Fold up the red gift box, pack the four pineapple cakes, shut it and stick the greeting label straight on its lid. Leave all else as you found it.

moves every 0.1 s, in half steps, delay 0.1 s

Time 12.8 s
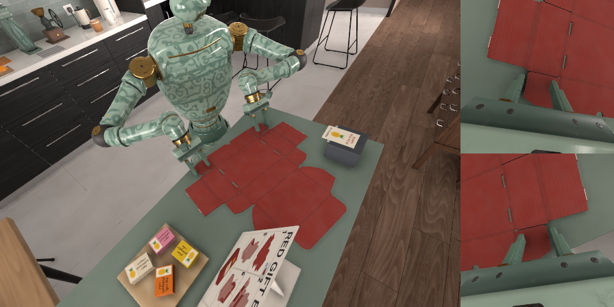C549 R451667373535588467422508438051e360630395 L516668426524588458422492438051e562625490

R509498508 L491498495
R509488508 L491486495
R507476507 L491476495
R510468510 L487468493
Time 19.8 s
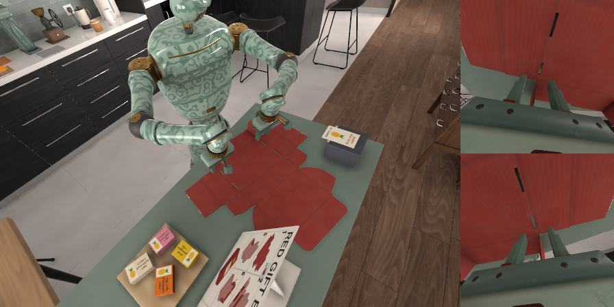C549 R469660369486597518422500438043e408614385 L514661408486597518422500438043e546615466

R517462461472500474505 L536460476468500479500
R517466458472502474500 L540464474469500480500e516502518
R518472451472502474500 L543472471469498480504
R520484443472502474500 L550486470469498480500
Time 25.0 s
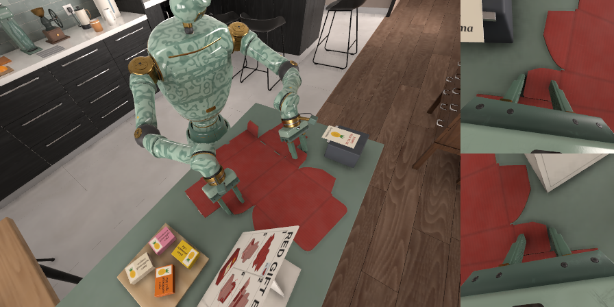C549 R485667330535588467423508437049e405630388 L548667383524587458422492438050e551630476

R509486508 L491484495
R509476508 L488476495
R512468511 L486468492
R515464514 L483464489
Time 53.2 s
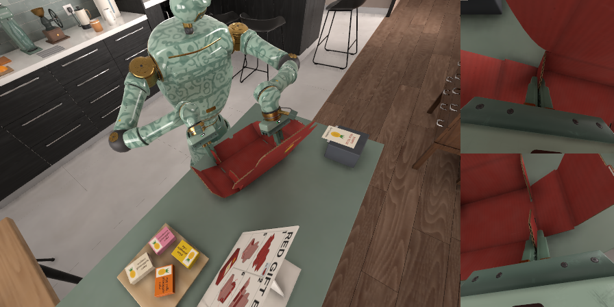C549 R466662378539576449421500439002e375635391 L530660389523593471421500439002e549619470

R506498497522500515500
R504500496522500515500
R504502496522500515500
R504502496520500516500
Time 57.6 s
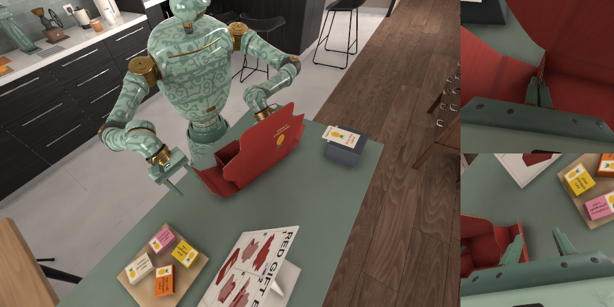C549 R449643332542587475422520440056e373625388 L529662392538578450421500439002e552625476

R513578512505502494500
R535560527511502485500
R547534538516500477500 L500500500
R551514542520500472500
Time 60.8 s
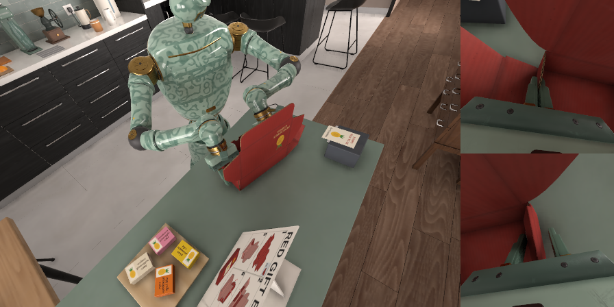C549 R483664356528589464421500439045e399632388 L528662392538578450421499439002e552625475

R500498500 L501500499
R498492496496502499497
R498492496
R497494497499502499497
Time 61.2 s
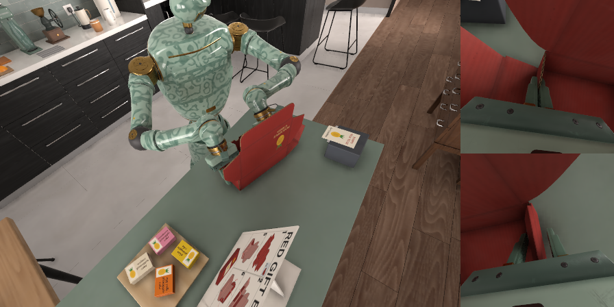C549 R483664356527590465421500439039e398632388 L528662392538578450421499439002e552625475

hold
R499496499499500499497
hold
R499498499500500500497
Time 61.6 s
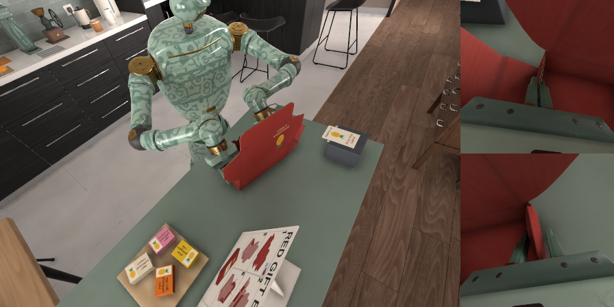C549 R483664356528589464421500439034e398632388 L528662391538578450421499439002e552625475

hold
R499498499499500501497
hold
R499496499500502500497
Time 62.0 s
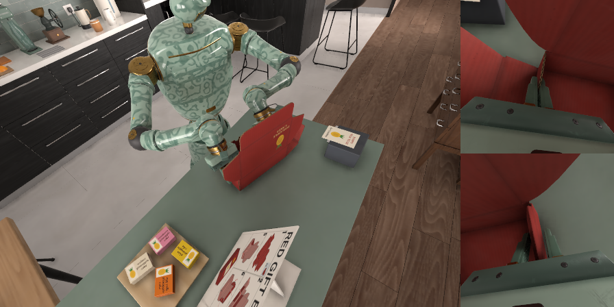C549 R483664356528589464421500439029e398632388 L528662391538578450421499439002e552625475

hold
R496498499500500500497
R496498499
R497498497499500501497
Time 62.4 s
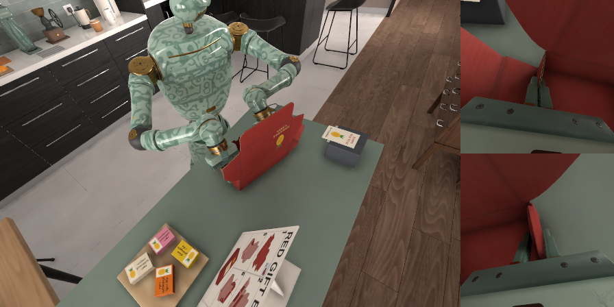C549 R483664356528589465421501439024e398632388 L528662391537578450420499439002e552625475

R497496497
R497496497497502500497
hold
R496498499500500500497
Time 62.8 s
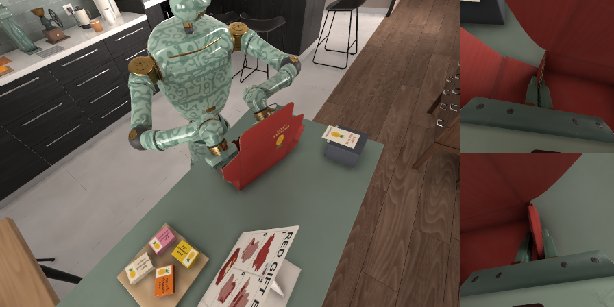C549 R483664356528589464421500439020e398632388 L528662391537578449420499439002e552625475

R497498497500500500500
R499498499500500500497
hold
R497496500500500500497
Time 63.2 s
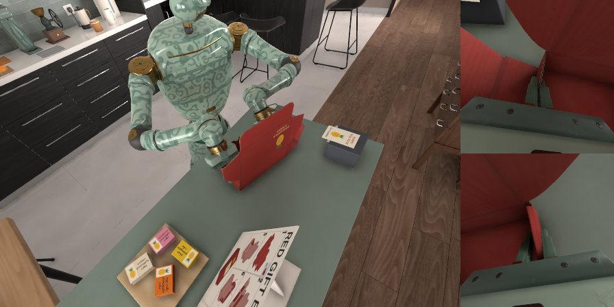C549 R483664356528589464421500439017e398632388 L528662391538578450420499439002e552625475

R497496500500500500497
R499496501499500499497
R499496501499500499497
R499498501500500500497
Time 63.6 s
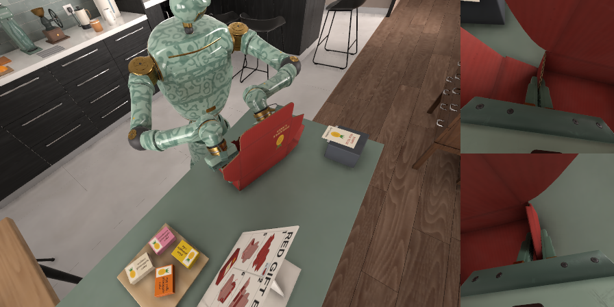C549 R483664356528589464421500439015e398632388 L528662391537578449420499440002e552625475

R500496500500500500497
R500494500500500500497
R499494501500500500497
R499496501500500500497
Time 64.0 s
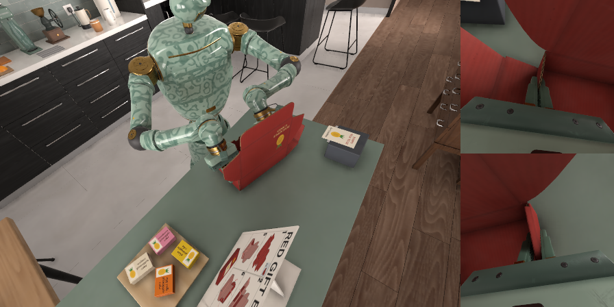C549 R483663356528589464421500439013e398631388 L528662391537578449420499439002e552625476

R500496503500500500497
R501496501500500500497
hold
R500498503500500500494
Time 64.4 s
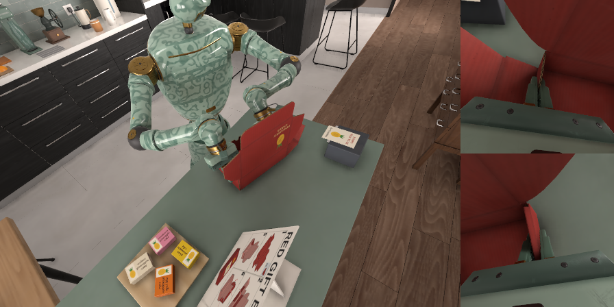C549 R483663356528589464421500439012e398631388 L528662391537578449421499439002e552625476

R499496501500500500494
R500494503
R501492501
L501502501500500497500
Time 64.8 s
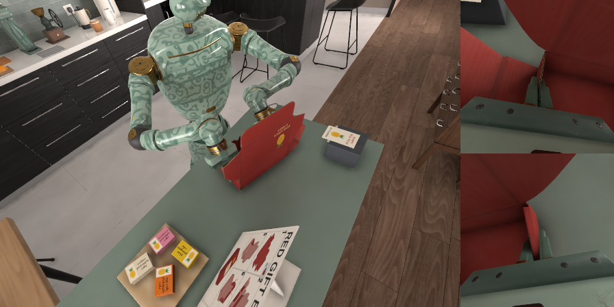C549 R483663356527589463421498439009e398631388 L529662391538578449421499439002e552625476

hold
R500496503
hold
R500498503 L499504501
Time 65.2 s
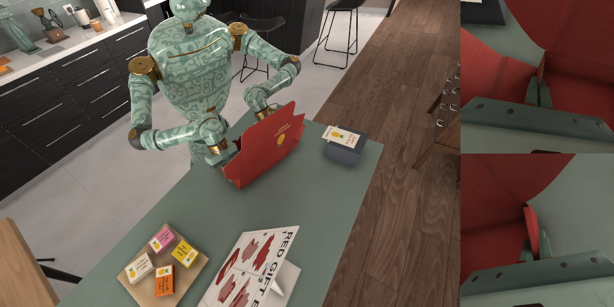C549 R483663356526589463421498439008e399631388 L529662391538577449421498439002e552625476

R499506501501500499500
R499516501500500500500
R497524500497500503500
R496528499495502506500
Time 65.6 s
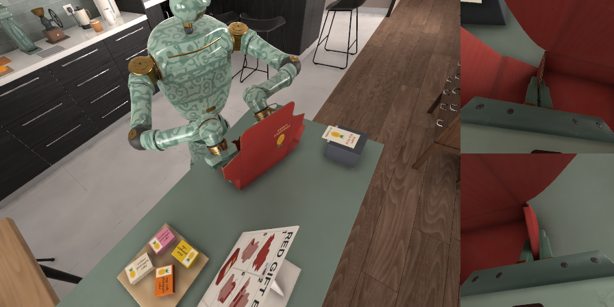C549 R483664356527589463421499439008e398631388 L529662391538578450421499439002e552625475

R496536499493502507500
R493542499492502509508
R493544499
R494542497492502509508
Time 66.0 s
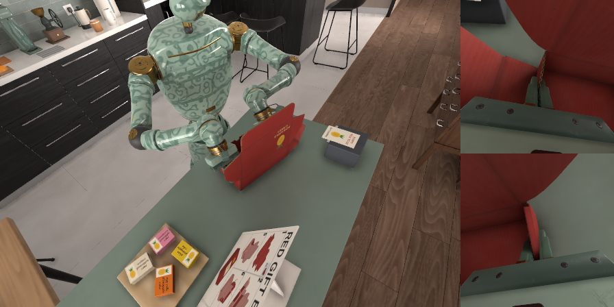C549 R483665356525590463421497438010e399632388 L529662392538578450421499439002e552625475

R494536497492502506500
R497532497493502505508
hold
hold
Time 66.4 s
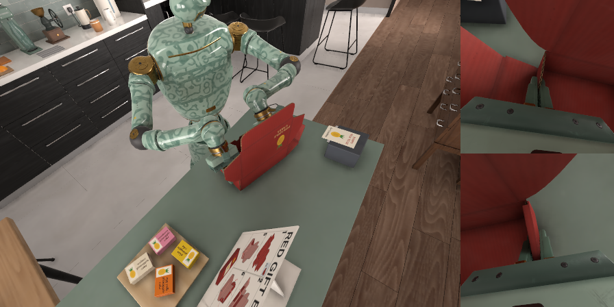C549 R483666356524590463422496438011e400632388 L529662392538578450421499439002e552625475

R497532497493504499510
R499534499496504496507
R501534499497502494500
R501534499494502495500
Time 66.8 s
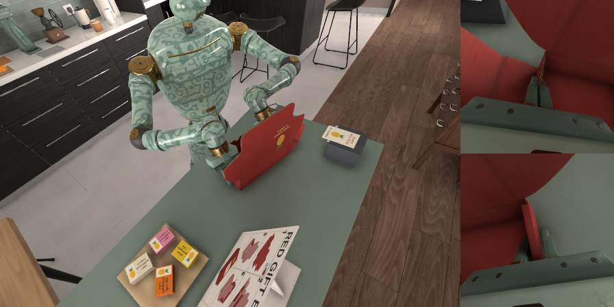C549 R483667356524591465421497439018e400632388 L529662392538578450421499439002e552625475

L500500497
R501532496
R501522496491502495500
R503508497491502492500
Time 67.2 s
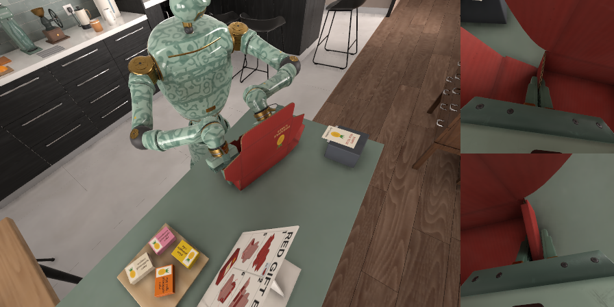C549 R483667356524591467421498438018e400632388 L529662392538578451421499439002e552625475

R503496497493502490500
R503488497494502492497
R500488497
R499494501499500499497
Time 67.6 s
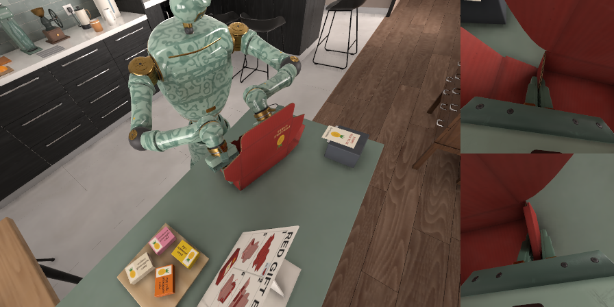C549 R483665356527589464421500439015e398632388 L529662392538578450421499439002e552625475

hold
R500500500500500500497
hold
hold
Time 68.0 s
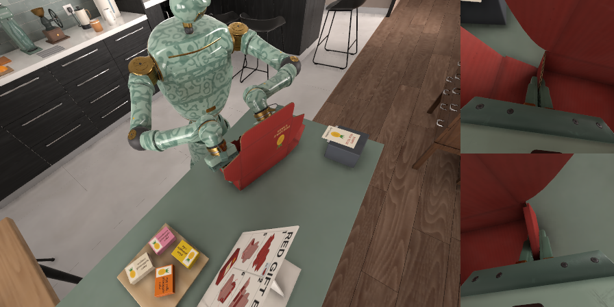C549 R483664356528589464421500439009e398632388 L529662392538578450421499439002e552625475

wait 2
R501504501500502500497 L500502500499500499528
R501508501500502500506 L500494500
L497456500499500507500
L499416501502502515500
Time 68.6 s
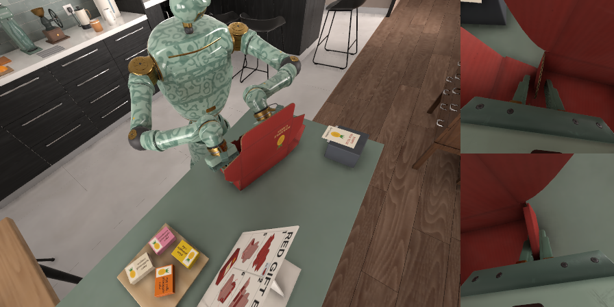C549 R483665356527589464421500439009e398632388 L528659392537578450421498439030e553623475

L507402510504502520500
L521412522504502522516
L540432539504500522500
L557452556504500520513
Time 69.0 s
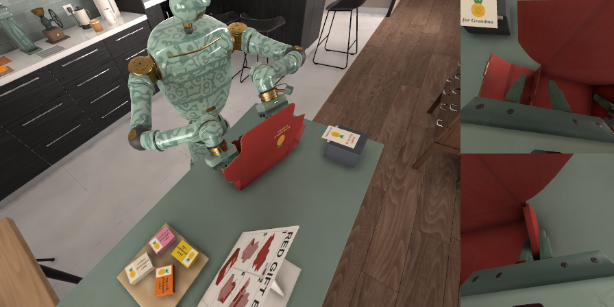C549 R483665356527589464421500439009e398632388 L531643395525583451421489440046e557615477

L572470567503502517500
L578480572502502515500
L582496573503500511500
L585510570503500508500
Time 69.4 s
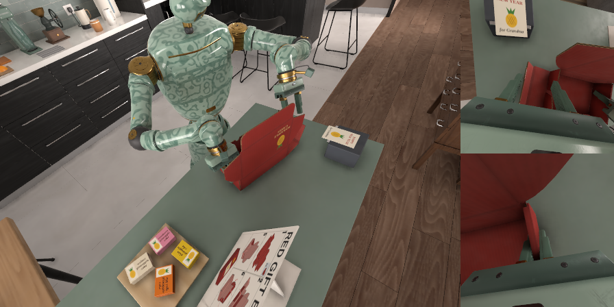C549 R483665356527589464421500439009e398632388 L546637408515586452422481440059e566612493

L577530561
L563548550501500501497
L534570526500500500500
L506584505499500501500
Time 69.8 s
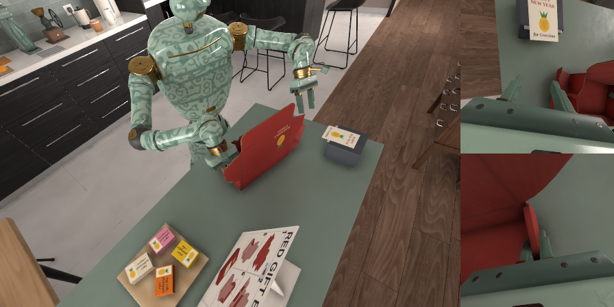C549 R483665356527589464421500439009e398632388 L560646420513587453422479440056e571618513

L480576484493500507500
L462554470487500518500
L450530462481500523500
L446514461477500528500
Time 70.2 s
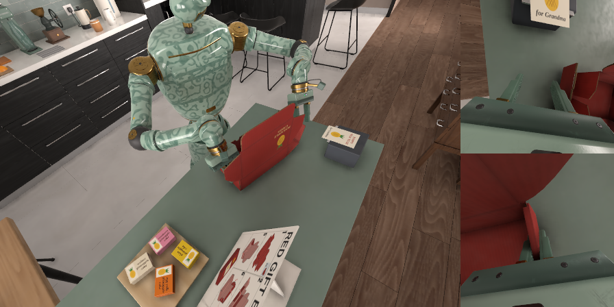C549 R483665356527589464421500439009e398632388 L554658415504584446425466443056e569626513

L449502461474500531500
L450496462476500532503
L450492462476500532500
L449490461477500531500
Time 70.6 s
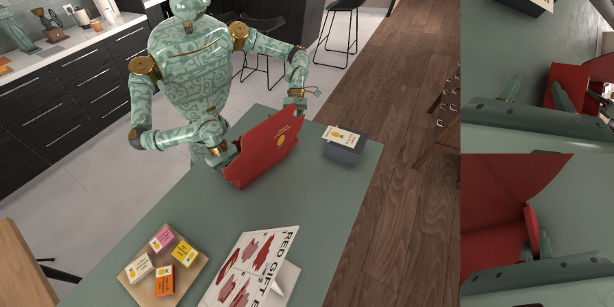C549 R483665356527589464420500439009e398632388 L544657407486572432436441450059e567632513

L447486460478500526500
L442486457485500519500
L439486454497502506500
L439484454508502494500
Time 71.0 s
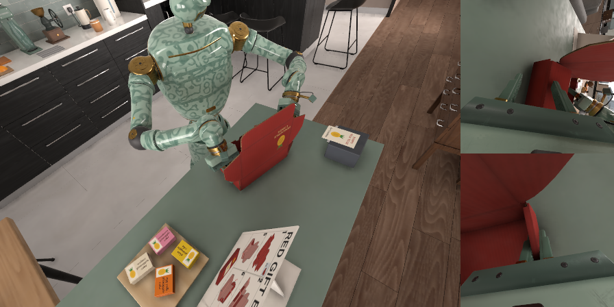C549 R483665356527589464420500439009e398632388 L534654400477561424446428458060e565636511

L446484461516502482500
L456486468520500475500
L469494477523500469500
L482502487524500468500
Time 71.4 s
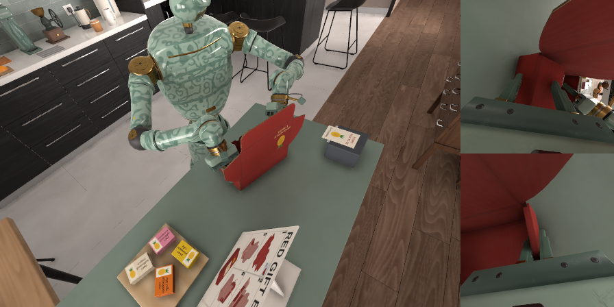C549 R483665356527589464420500440009e398632388 L524651392486572432437441451059e561633495

L490508493524500468500
L493512496524500468500
L494516497524500468500
L499518499526500469497
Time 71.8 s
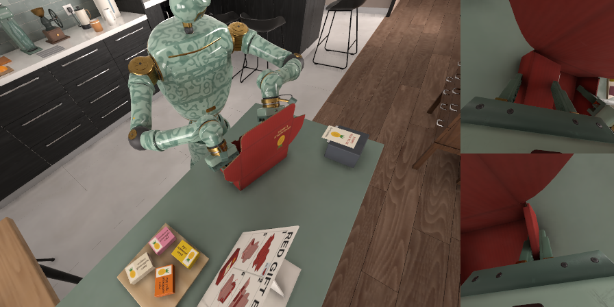C549 R483665356527589464420500440009e398632388 L522653391504584445426466442059e557625482

L504522498523500472497
L510526498519500477497
L516532504516500480500
L519532509513500482497
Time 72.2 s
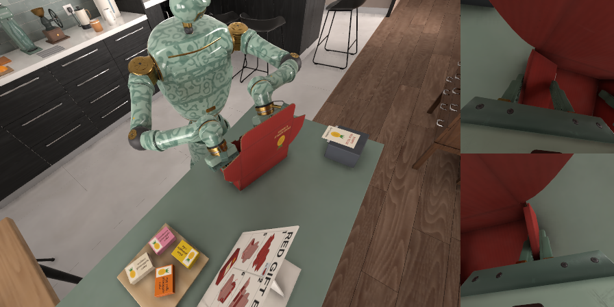C549 R483665356527589464420500440009e398632388 L524658391521589459421490439054e552620473

L525528512509500487500
L525522512505500494497
L516520506503500497500
L504520501501500499497
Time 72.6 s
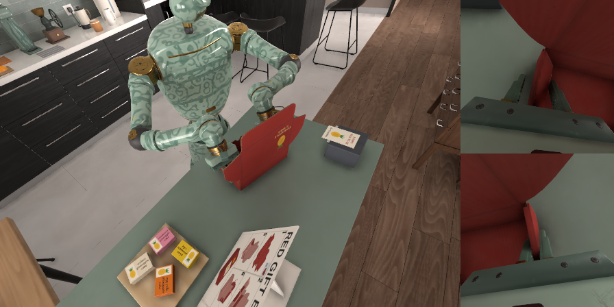C549 R483665356527589464420500440009e398632388 L528663393527589464421499439048e551621473

L496524496
L494522495501500499497
L497512497
L503502500499498499497
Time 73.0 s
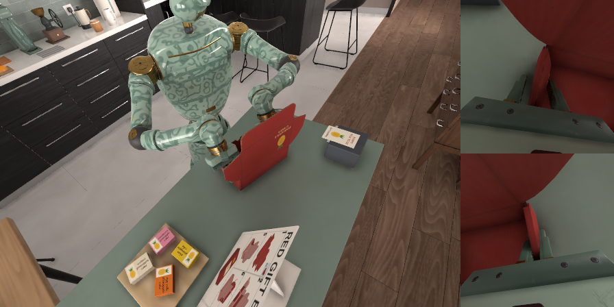C549 R483665356527589464420500440009e398632388 L527665392527590465420500439043e550623473

L504496501
L506492503497498497497
hold
L504496501499500499497
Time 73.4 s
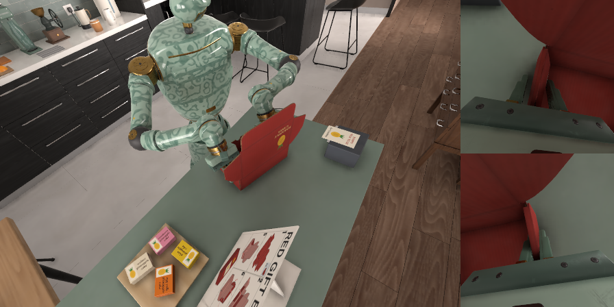C549 R483665356528589464420500440009e398632388 L528664393527589464421499439037e551622473

hold
L504498501501500499497
hold
L504498501499498499497
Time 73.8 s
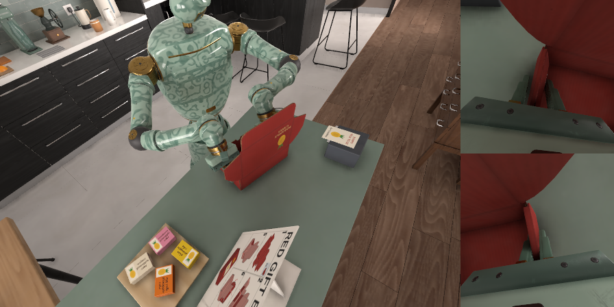C549 R483665356528589464420501440009e398632388 L528664392527589464421500439033e551622473

L504498501499498499500
L504498501501500499497
L504498501501500499500
L504500501499500499497
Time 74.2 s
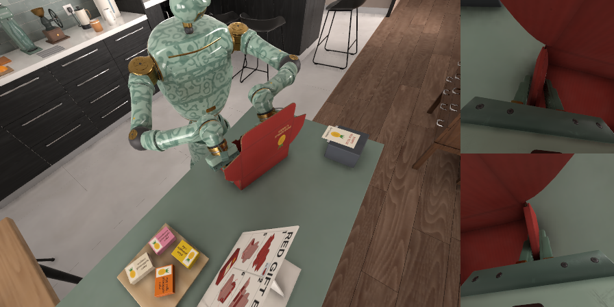C549 R484665356528589464420501440009e398632388 L528664392527589464421500439028e551622473

hold
L504498501501500499497
hold
L504498501500498497497
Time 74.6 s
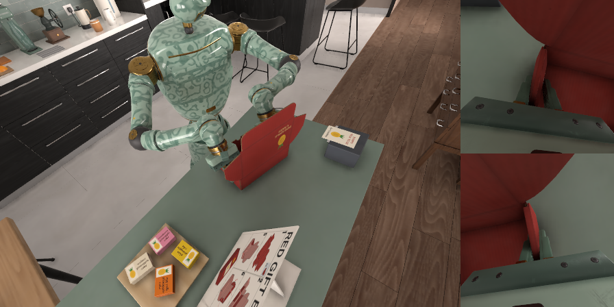C549 R484665356528589464420501440009e398632388 L528664392527589464420499439024e551622473

hold
L504500501499500499497
hold
L503498503501500499497
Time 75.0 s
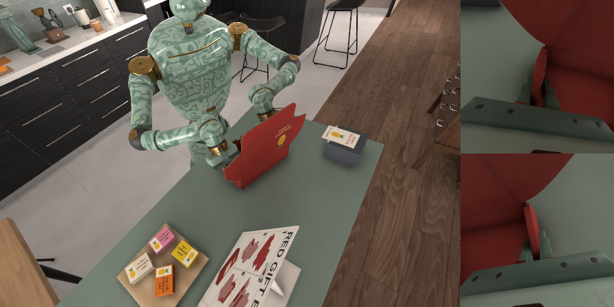C549 R484665356528589464420501440009e398632388 L528664392527589464421499439020e551622473

hold
L501498501499500499497
L503500500499500499497
L503498500500500500497
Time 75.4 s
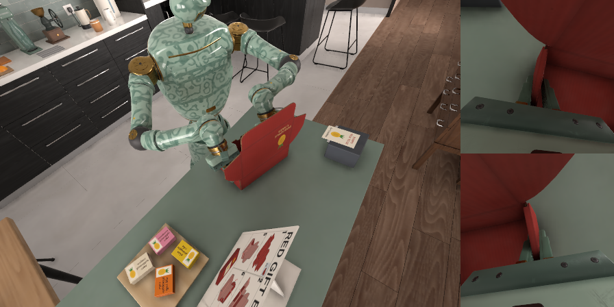C549 R484665356528589464420501440009e398632388 L528664393527589464421499439018e551622473

L501496501501498499497
L501494501499498499497
L500496500499500499497
L500498500500500500497
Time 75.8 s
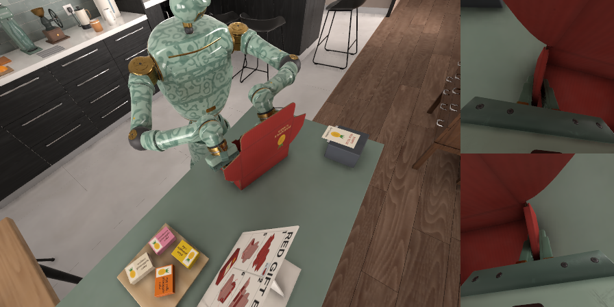C549 R484665356528589464420501439009e398632388 L528664393527589464421499439016e551622473

L500498500500500500497
L500498500500500500497
L500498500499500499497
L500498500499500499493
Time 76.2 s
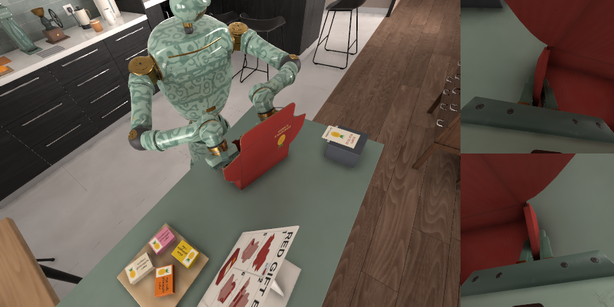C549 R484665356528589464420501440009e398632388 L528664393527589464421499439015e551622473

L500496500500500500493
L499494499500500500494
L499496499500498500495
hold
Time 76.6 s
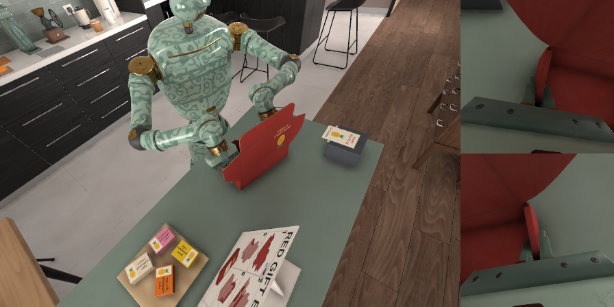C549 R483665356528589464420501440009e398632388 L528663393528589465420501439009e551621473

hold
hold
hold
hold
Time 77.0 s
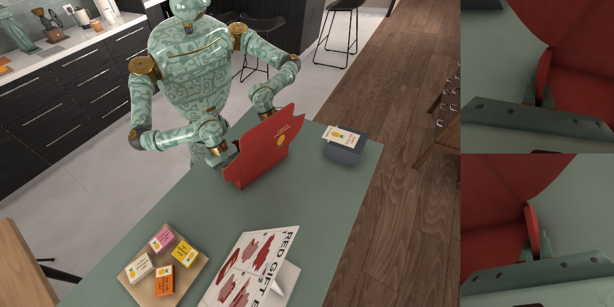C549 R483665356528589464420501439009e398632388 L528663393528589465420501439008e551621473

L499506499500498500508
L500516500500498497500
L501524501503498494500
L501528501505498491508
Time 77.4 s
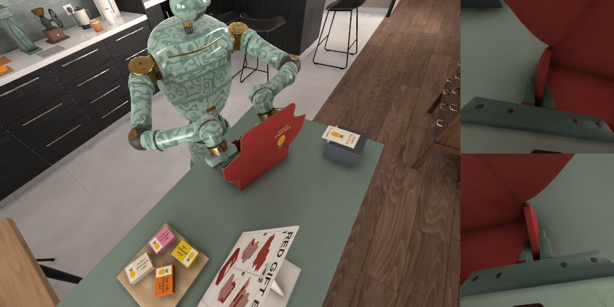C549 R483665356527589464420500440009e398632388 L528665393528589464420501440009e551622473

L503534503508498491500
L503542503507498493508
hold
L504536501502498491508
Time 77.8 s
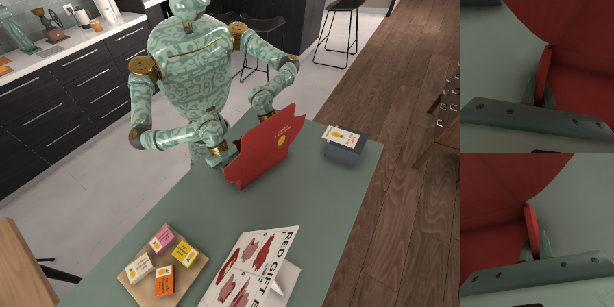C549 R483665356527589464420500440009e399632388 L528666393529590467420503440011e550623472

hold
hold
L503532497498498493510
L503536497496498496507
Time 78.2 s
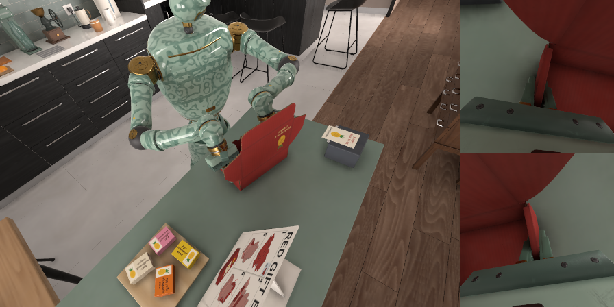C549 R483665356527589464420500440009e398632388 L528667393529590468420504440022e550623472

L501534496493498496500
L501534496
hold
L503532494491496492500
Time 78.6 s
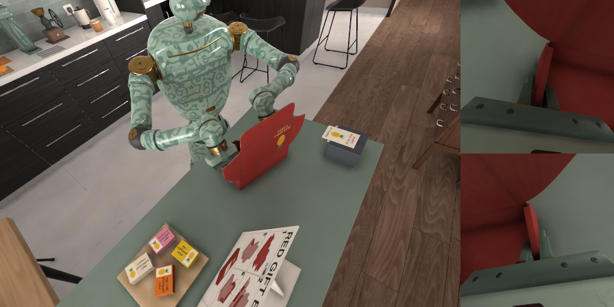C549 R483665356527589464420500440009e398632388 L528667393525591469420502440018e550623472

L503520494
R499508499500498500500 L504508496490496493500
L503494494
L503486494490496493497
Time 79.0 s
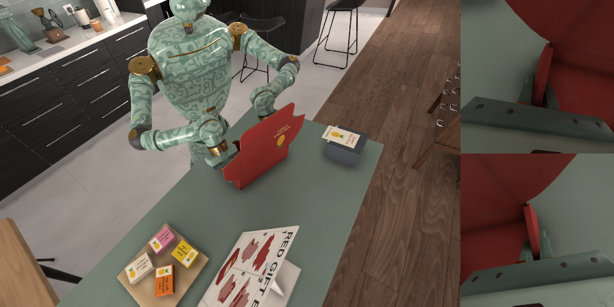C549 R483665356527589464420500440009e398632388 L528667393525591467420500440018e550623473

L501486496491498495496
hold
L501498499499500499497
hold
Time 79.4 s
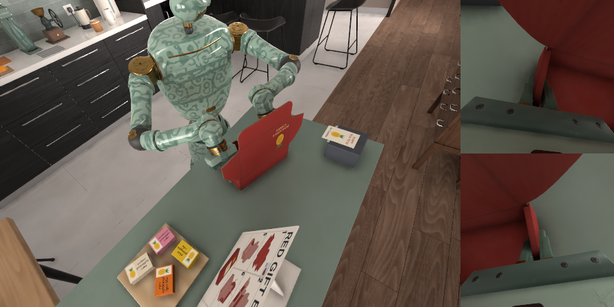C549 R483665356528589464421500439009e398632388 L528665393527589464421500439012e551622473

L500500500500500500497
hold
hold
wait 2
L500502500500498500496
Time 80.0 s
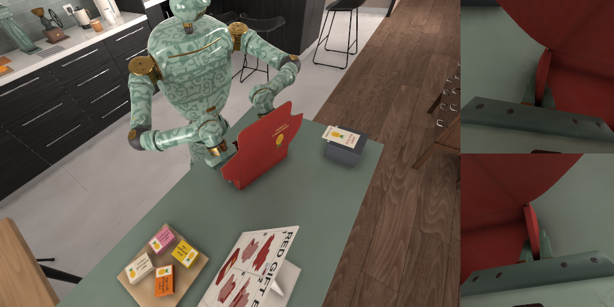C549 R483665356528589464421500439009e398632388 L528665393527589464420500439009e551622473

R500506500500500500510 L500502500500498500506
R500506500500500500506 L499502499
R500502500500500500511 L499502499500500497516
R500500500
